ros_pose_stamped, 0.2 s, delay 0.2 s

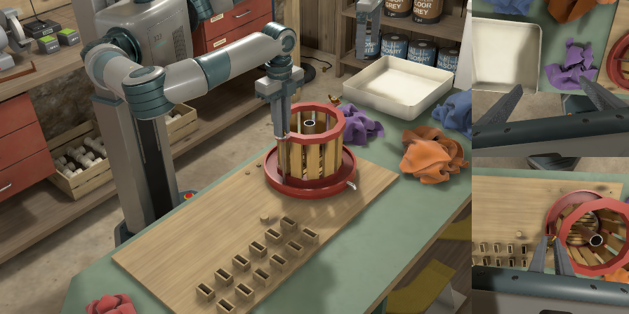R 605 -164 219, 0 0 -100, 35 94 0, 16. L 666 340 257, 0 0 -100, 0 -100 0, 128. Base. Camera 1143 -1193 967, -46 68 -58, 86 51 -9
right_pose: {position: {x: 0.6048, y: -0.1642, z: 0.2189}, orientation: {x: 0.176, y: 0.984, z: 0.001, w: 0.001}}
right_gripper: {position: 0.0157}
left_pose: {position: {x: 0.6661, y: 0.3401, z: 0.2569}, orientation: {x: 1.000, y: 0.000, z: -0.001, w: 0.000}}
left_gripper: {position: 0.1280}
base: {forward: 0.0000, left: 0.0000, turn_left: 0.000}

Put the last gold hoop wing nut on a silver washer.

right_pose: {position: {x: 0.6048, y: -0.1642, z: 0.2158}, orientation: {x: 0.176, y: 0.984, z: 0.001, w: 0.001}}
right_gripper: {position: 0.0000}
